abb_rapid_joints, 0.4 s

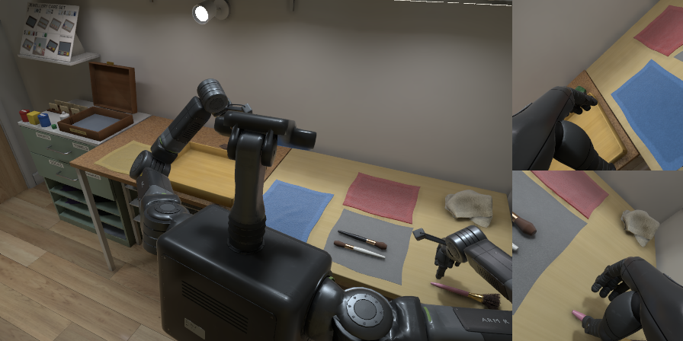R joints 106 68 -110 106 64 -46 44, 539 -328 814, 0 0 -100, 99 12 0, 36, tips 15 21 124, 21 72 125, 4 72 125, -13 73 122, -28 75 110. L joints 82 55 -29 113 69 -112 38, 472 312 1064, 0 0 -100, -100 0 0, 96, tips 15 12 123, 21 -106 124, 4 -106 125, -13 -107 122, -28 -104 102. Torso joints 198. Base. Camera -337 -272 1602, 71 46 -54, 54 -84 -1
T_ROB_R: MoveAbsJ [105.6,67.9,-110.3,105.9,63.8,-46.3,43.6], vmax, fine, tool0;
T_ROB_R: g_MoveTo 36.1;
T_ROB_R: Set_thumb [14.9,21.1,124.5];
T_ROB_R: Set_index [21.3,72.1,125.4];
T_ROB_R: Set_middle [3.8,72.3,125.5];
T_ROB_R: Set_ring [-12.7,72.9,121.6];
T_ROB_R: Set_little [-27.7,74.6,109.6];
T_ROB_L: MoveAbsJ [82.1,55.4,-28.7,112.9,68.9,-111.7,38.1], vmax, fine, tool0;
T_ROB_L: g_MoveTo 96.0;
T_ROB_L: Set_thumb [15.0,12.0,123.1];
T_ROB_L: Set_index [21.1,-105.7,124.2];
T_ROB_L: Set_middle [4.0,-106.2,125.3];
T_ROB_L: Set_ring [-12.5,-106.9,121.5];
T_ROB_L: Set_little [-28.1,-104.4,102.2];
Set_torso [197.8];
Set_base [0.0,0.0,0.0];

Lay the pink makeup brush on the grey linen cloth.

T_ROB_R: MoveAbsJ [105.6,73.3,-112.0,99.2,70.6,-41.6,31.3], vmax, fine, tool0;
T_ROB_R: g_MoveTo 36.2;
T_ROB_R: Set_thumb [15.1,21.0,124.4];
T_ROB_R: Set_index [21.2,72.2,125.4];
T_ROB_R: Set_middle [3.8,72.3,125.4];
T_ROB_R: Set_ring [-12.7,73.0,121.6];
T_ROB_R: Set_little [-27.7,74.7,109.6];
T_ROB_L: MoveAbsJ [82.0,55.4,-28.7,112.9,68.9,-111.6,38.1], vmax, fine, tool0;
Set_base [0.0,0.2,0.0];
